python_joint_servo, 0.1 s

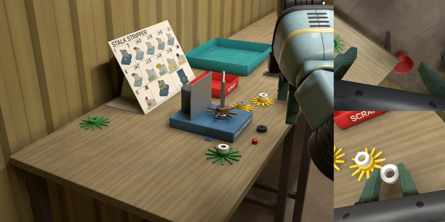R joints -22 40 65 132 45 -64 -149, 313 -631 53, 63 -43 -65, -57 -82 0, 30. L joints 138 18 -67 97 -70 115 -93, 428 57 287, 0 0 -100, 0 100 0, 110. Torso joints 342. Base. Camera 581 824 629, 12 -90 -42, -99 -12 -2
right.servo_j([-0.392, 0.697, 1.137, 2.309, 0.782, -1.123, -2.595])
right.gripper.move(0.030)
left.servo_j([2.401, 0.313, -1.163, 1.690, -1.215, 2.009, -1.629])
left.gripper.move(0.110)
torso.move(0.342)
base.move(0.000, 0.000, 0.000)

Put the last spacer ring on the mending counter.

right.servo_j([-0.408, 0.641, 1.109, 2.260, 0.762, -1.042, -2.639])
right.gripper.move(0.000)
left.servo_j([2.401, 0.313, -1.163, 1.689, -1.216, 2.009, -1.630])
